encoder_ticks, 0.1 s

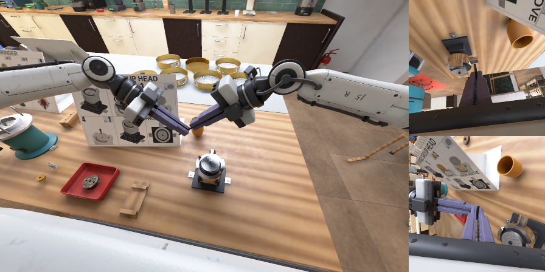R joints 89 30 -87 103 -73 46 -114, 439 94 207, 0 75 -66, -1 -66 -75, 4. L joints 95 65 -99 108 132 -55 118, 430 129 181, -1 -75 -66, 100 0 0, 4. Torso joints 346. Base. Head 10 50. Camera 146 13 511, 63 11 -77, 17 -98 0
3057,2392,1056,3216,1221,2575,750,4,3127,2783,919,3277,3555,1419,3386,4,346,0,0,2048,2161,2618

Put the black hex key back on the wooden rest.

3057,2392,1056,3216,1221,2575,750,22,3127,2783,919,3277,3555,1418,3385,0,346,0,0,2048,2161,2616
